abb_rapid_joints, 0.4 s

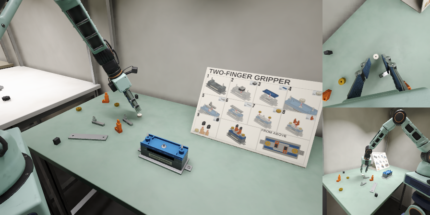R joints -47 44 -11 101 -32 23 80, 536 289 70, 41 -9 -91, -21 -98 1, 43. Torso joints 429. Base. Camera 123 -346 460, 60 65 -47, 74 -67 1
MoveAbsJ [-47.1,44.2,-10.9,101.1,-31.7,23.3,80.4], vmax, fine, tool0;
g_MoveTo 42.5;
Set_torso [429.5];
Set_base [0.0,0.0,0.0];

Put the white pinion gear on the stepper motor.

MoveAbsJ [-48.6,45.7,-12.9,101.7,-33.2,19.9,81.6], vmax, fine, tool0;
